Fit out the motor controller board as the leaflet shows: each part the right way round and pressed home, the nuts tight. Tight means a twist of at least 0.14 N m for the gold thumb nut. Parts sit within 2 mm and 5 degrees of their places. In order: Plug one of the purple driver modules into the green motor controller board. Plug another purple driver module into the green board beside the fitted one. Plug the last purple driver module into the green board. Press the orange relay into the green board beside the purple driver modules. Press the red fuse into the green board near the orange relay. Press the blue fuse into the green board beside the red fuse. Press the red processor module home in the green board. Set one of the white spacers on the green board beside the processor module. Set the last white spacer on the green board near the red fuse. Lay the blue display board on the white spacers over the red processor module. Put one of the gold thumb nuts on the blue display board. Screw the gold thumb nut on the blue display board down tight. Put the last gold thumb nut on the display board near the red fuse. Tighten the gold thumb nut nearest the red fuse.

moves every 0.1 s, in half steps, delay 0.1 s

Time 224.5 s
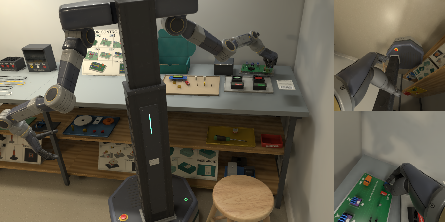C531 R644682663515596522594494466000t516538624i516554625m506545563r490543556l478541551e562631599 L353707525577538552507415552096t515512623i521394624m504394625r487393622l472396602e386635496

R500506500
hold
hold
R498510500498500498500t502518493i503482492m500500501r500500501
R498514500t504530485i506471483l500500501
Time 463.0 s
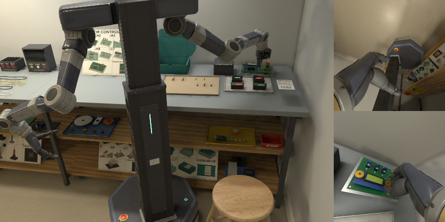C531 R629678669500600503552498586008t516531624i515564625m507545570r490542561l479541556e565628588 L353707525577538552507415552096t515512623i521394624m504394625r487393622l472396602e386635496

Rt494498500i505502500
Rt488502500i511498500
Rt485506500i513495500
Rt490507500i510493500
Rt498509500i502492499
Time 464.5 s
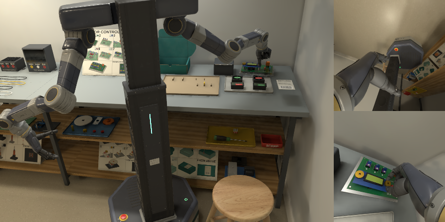C531 R629678669500600503552498586005t510533624i520562626m507545570r490542561l479541556e565628588 L353707525577538552507415552096t515512623i521394624m504394625r487393622l472396602e386635496

Rt509513495
Rt504499500i498501500
Rt503496500i499504500
Rt501496500i499505500
Rt496497500i503503500
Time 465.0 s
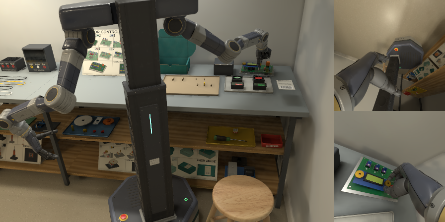C531 R629678669500600503552498586010t517530624i515565626m507545570r490542561l479541556e565628588 L353707525577538552507415552096t515512623i521394624m504394625r487393622l472396602e386635496

Rt490500500i509500500
Rt486504500i513496500
Rt487507500i512494500
Rt494508499i505492499
Rt503511499i498489498
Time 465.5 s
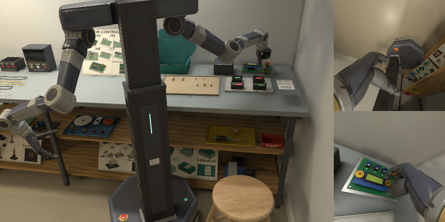C531 R629678669500600503552498586007t502533624i529563626m507545570r490542561l479541556e565628588 L353707525577538552507415552096t515512623i521394624m504394625r487393622l472396602e386635496

Rt509513498i493486496
Rt511508499
Rt510507499i495491497
Rt511507498i496491497
Rt511508498i495491497
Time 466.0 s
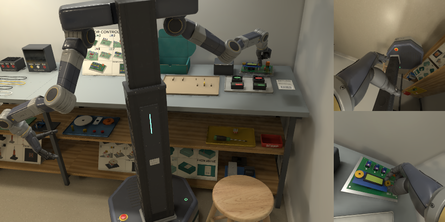C531 R629678669500600503552497586000t504537624i525559625m507545570r490542561l479541556e565628588 L353707525577538552507415552096t515512623i521394624m504394625r487393622l472396602e386635496

Rt512508497i495491496
Rt512509497i495490496
Rt512511496i495489496
Rt511512496
Ri498488496
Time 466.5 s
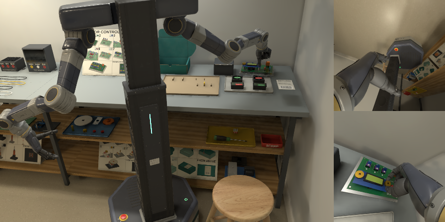C531 R629678669500600503552497586006t511533624i518562626m507545570r490542561l479541556e565628588 L353707525577538552507415552096t515512623i521394624m504394625r487393622l472396602e386635496

Rt505513496
Rt503507497i500493497
Rt502499499i499501499
Rt503495500i499505500
Rt502496500
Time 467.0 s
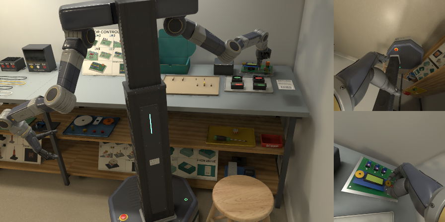C531 R629678669500600503552498586008t516531624i515564625m507545570r490542561l479541556e565628588 L353707525577538552507415552096t515512623i521394624m504394625r487393622l472396602e386635496

Rt500497500
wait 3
Rt499499501i500499500m500500502r500499503l500499501
Rt498499501r500498504l500498503
hold
Rt499500500m499500502r500500502l500499503
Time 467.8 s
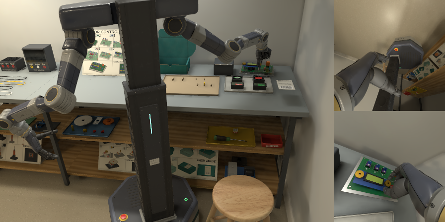C531 R629678669500600503552498586014t516527624i515567626m507545571r490541564l479540557e565628588 L353707525577538552507415552096t515512623i521394624m504394625r487393622l472396602e386635496

R500500502r500500501
hold
Rm500500501
R500498500m500499501
hold
Rt500502500i500497500m500499501
